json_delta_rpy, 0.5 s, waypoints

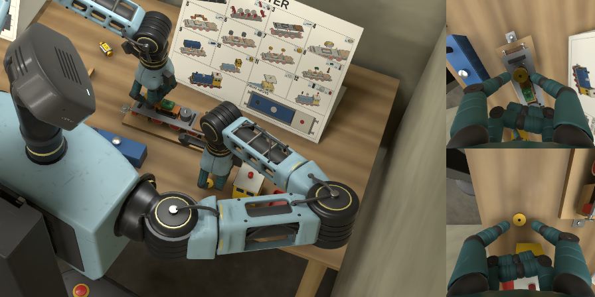R 352 -171 42, 0 0 -100, 98 17 0, 32, tips 19 -24 131, 19 24 131, -19 -19 81, -19 12 105. L 428 43 100, 0 0 -100, 99 -17 0, 29, tips 18 23 131, 19 -22 131, -19 19 81, -19 -12 105. Base. Camera -388 -540 1459, 48 24 -84, 52 -85 6

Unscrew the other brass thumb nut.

{"right": {"position": {"x": 0.6, "y": 0.3, "z": 0.1}, "rotation": {"roll": -0.1, "pitch": -0.1, "yaw": 0.6}, "index": {"index_x": 0.0, "index_y": 0.5, "index_z": 0.4}, "middle": {"middle_x": 0.0, "middle_y": -2.0, "middle_z": 4.3}, "ring": {"ring_x": 0.0, "ring_y": 9.2, "ring_z": -13.0}}, "left": {"position": {"x": -14.8, "y": 16.8, "z": 2.0}, "rotation": {"roll": 0.0, "pitch": 0.1, "yaw": -76.6}, "thumb": {"thumb_x": 0.0, "thumb_y": 0.7, "thumb_z": 0.1}, "index": {"index_x": 0.0, "index_y": -0.1, "index_z": -0.1}, "middle": {"middle_x": 0.0, "middle_y": 1.4, "middle_z": 3.9}, "ring": {"ring_x": 0.0, "ring_y": -9.2, "ring_z": -12.6}}, "base": {"forward": -0.1, "left": 0.0, "turn_left": 0.0}}
